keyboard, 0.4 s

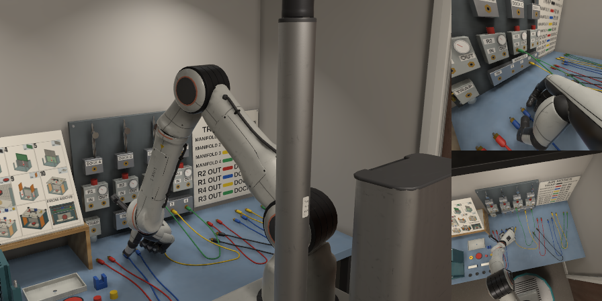R -292 669 1348, -49 82 29, 52 0 86, 12, tips 24 43 154, 24 91 157, 9 61 105, -14 57 94, -30 55 85. Base. Camera 689, 0 25 97, 100 1 0

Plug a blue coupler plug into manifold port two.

> f2 w2
